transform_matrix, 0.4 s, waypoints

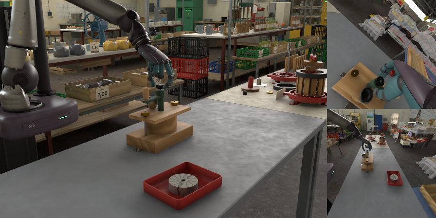R 423 304 204, 0 -1 -100, 99 11 0, 39, tips 15 20 124, 24 74 125, 6 74 125, -10 41 65, -21 39 59. Base. Camera 1155 -554 446, -62 74 -28, 77 64 -1
matrix: -0.115 0.993 0.000 0.423 0.993 0.115 -0.008 0.304 -0.008 -0.001 -1.000 0.204; gripper: 0.039; thumb: 0.015 0.020 0.124; index: 0.024 0.074 0.125; middle: 0.006 0.074 0.125; ring: -0.010 0.041 0.065; little: -0.021 0.039 0.059
base: 0.000 0.000 0.000

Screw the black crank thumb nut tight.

matrix: -0.627 0.779 0.001 0.424 0.779 0.627 0.000 0.302 -0.001 0.001 -1.000 0.205; middle: 0.006 0.073 0.125
base: -0.001 0.000 0.000
